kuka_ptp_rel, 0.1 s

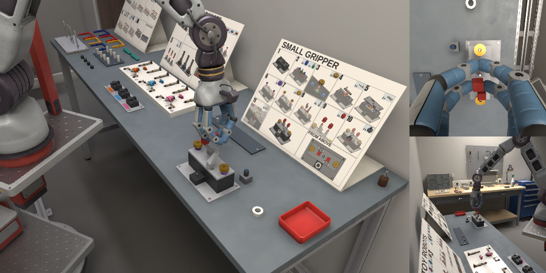R joints -23 25 111 -14 38 156, 774 171 147, 16 -10 -98, -53 -85 0, 0, tips 18 -4 146, 18 7 146, -18 14 146, -18 -13 146. Torso joints 439. Camera 1030 -471 619, -34 75 -56, 91 41 0

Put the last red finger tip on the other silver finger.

PTP_REL {A1 0.15, A2 0.74, A3 -0.76, A4 -0.65, A5 0.54, A6 0.21}
